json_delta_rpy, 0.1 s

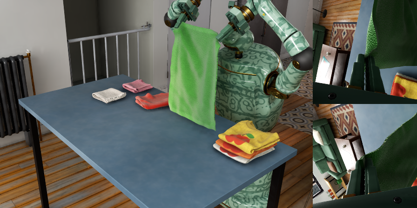R 491 -122 1257, 70 6 -71, -71 1 -70, 3. L 488 123 1246, 66 -35 -66, -71 0 -71, 4. Base. Camera 1583 1017 1553, -59 -70 -40, -76 65 0

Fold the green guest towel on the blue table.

{"right": {"position": {"x": -0.5, "y": -0.2, "z": 0.2}, "grip": 0.00}, "left": {"position": {"x": -0.5, "y": -0.2, "z": 0.2}, "grip": 0.00}, "base": {"forward": -23.2, "left": -2.6, "turn_left": -0.1}}
